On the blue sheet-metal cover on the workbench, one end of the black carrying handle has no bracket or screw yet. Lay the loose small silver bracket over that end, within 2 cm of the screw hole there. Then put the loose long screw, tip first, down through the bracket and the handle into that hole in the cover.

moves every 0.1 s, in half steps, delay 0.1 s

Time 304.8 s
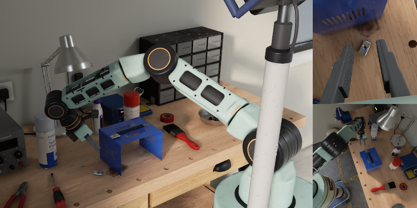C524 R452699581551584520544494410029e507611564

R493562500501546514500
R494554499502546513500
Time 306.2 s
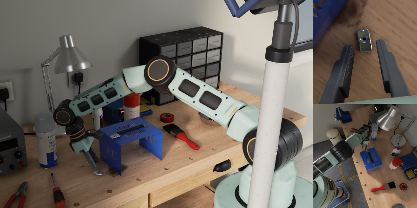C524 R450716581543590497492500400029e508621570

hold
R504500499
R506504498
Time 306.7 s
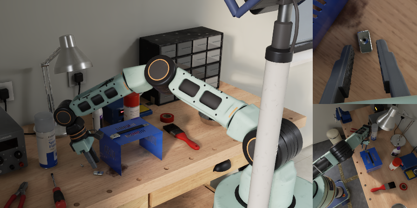C524 R451717581542590497492500400029e509620570

R507512500
R509510499
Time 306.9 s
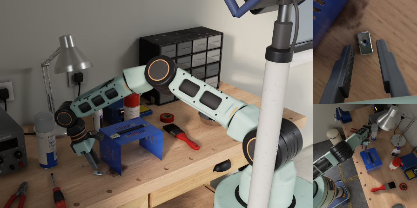C524 R451718581542590497492500400029e509621571

R510510500
R510512500
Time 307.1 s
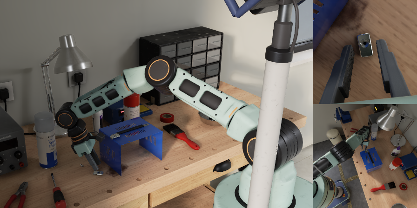C524 R452719581543590497492500400029e509621571

R508512501
R507512500500498500500
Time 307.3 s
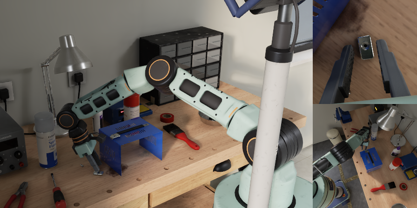C524 R453720581542590497492500400029e510621571

R504512499
R502512499
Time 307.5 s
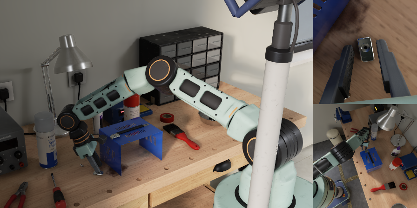C524 R453721581543590497493500400029e510621572

R502514499
R500514500
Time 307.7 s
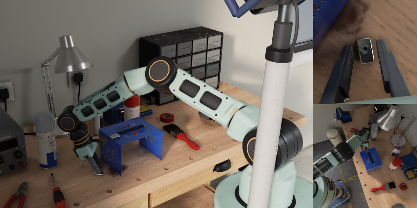C524 R453722581543590497493500400029e509622572

R502514499
R500514500e501514504
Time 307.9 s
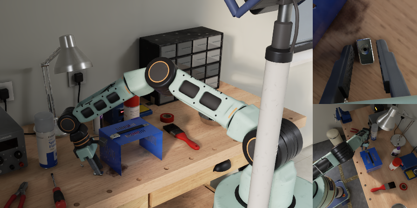C524 R453724581543590497493500400029e509623572

R500514500
R500514500
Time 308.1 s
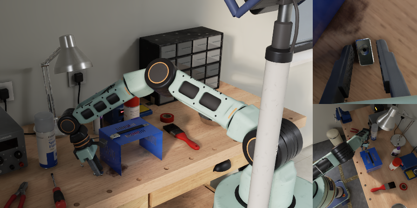C524 R453725581543590497493500400029e509624572

R500512500
R500512497
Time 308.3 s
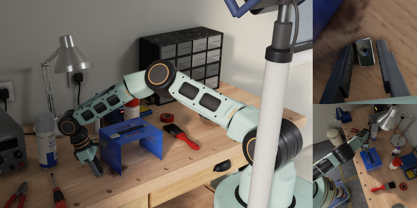C524 R453726581543590497493500400028e509625572

R502498499
hold
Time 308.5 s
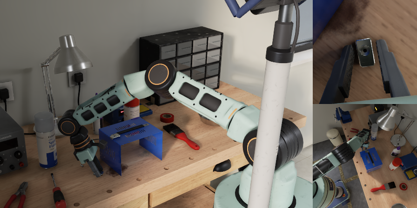C524 R453726581543590497493500400028e509625572

hold
hold
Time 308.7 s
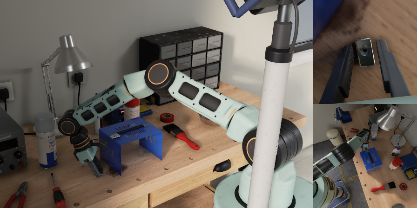C524 R453726581543590497493500400029e509624572

R500500500
hold
R499500498500500500487
hold
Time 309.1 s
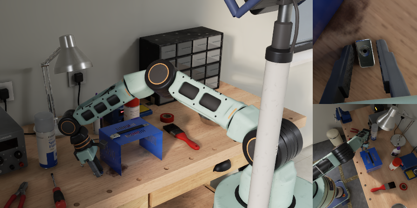C524 R454726581543590497493500400029e509625572

R499502498
hold
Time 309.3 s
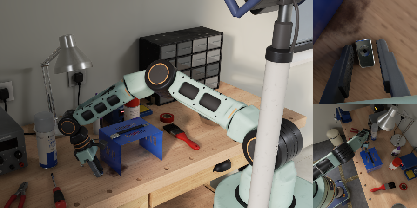C524 R454726581543590497493500400028e509625572

hold
hold
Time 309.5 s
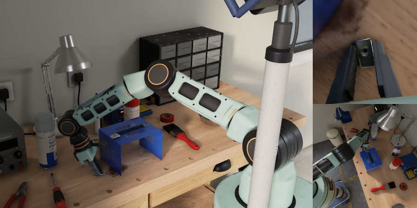C524 R453726581543590497493500400019e509625572

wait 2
R501484502500496500500
R501464502500492500500
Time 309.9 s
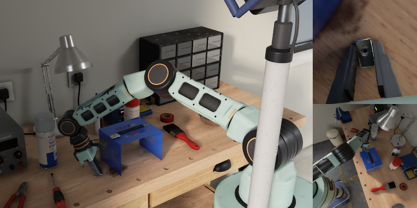C524 R453726581543590497494500400019e509625572

R501432502501484502500
R500406500500478500500
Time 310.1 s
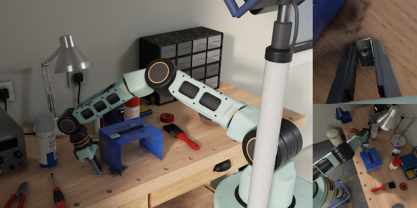C524 R453721581543590499497500400019e510621572

R500386500500474500500e520426490
R501376502500472500500e525424490
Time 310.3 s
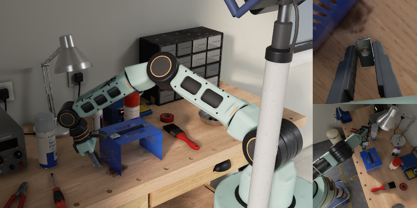C524 R453712581542591502505500400019e511614571

R509372509500472500500e531422492
R517374517502472499500e539420492
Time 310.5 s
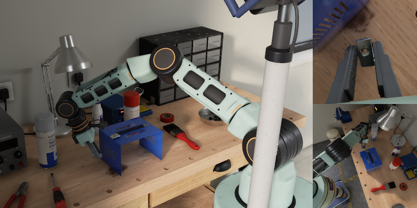C524 R453701581542591506513500401019e514608570

R539392536500472497500
R558418557500472500500
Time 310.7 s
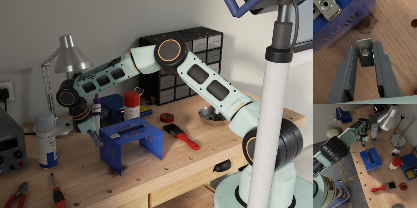C524 R455691583541591510522500402019e518601569

R579452578499472498500
R589474589500472500500
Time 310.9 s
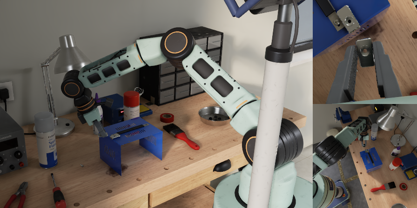C524 R462686590540591513530500405019e524595571

R593492591500470500500e581462533
R592498589500470500500e582466532
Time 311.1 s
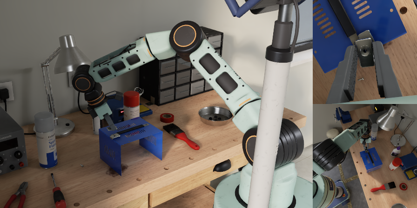C524 R470685597539591516538500407019e531591574

R592504586500470500500e580474531
R586508581500472500500
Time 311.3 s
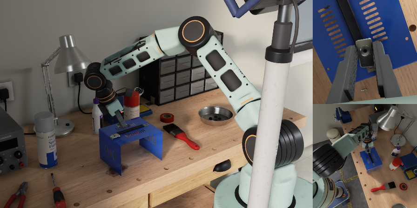C524 R478685605538591519546500411019e538589577

R574516568502474499500
R559522554502476499500
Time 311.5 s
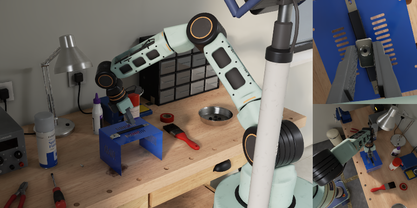C524 R485686611536591523553500415019e544587578

R541524537500482500500
R525520521
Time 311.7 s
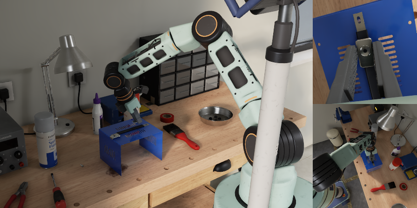C524 R489688615535590525558500419019e547586580

R514512512
R505506504
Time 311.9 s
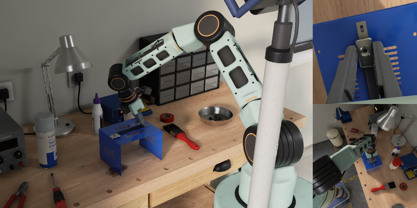C524 R490690616534591525560500420019e548587580

hold
hold
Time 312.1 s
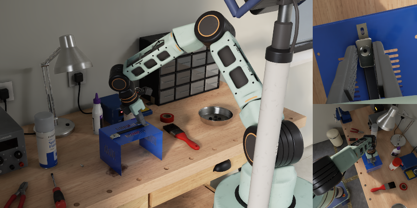C524 R490690617534591525560500420019e548587580

hold
R513500508500498500500
R523502518
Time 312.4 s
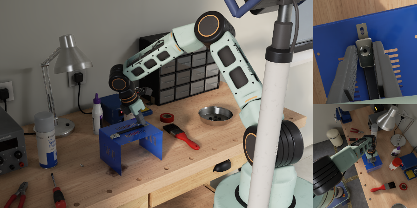C524 R491690617534591525560500420019e548587580

R529506523
R526508518e518504511
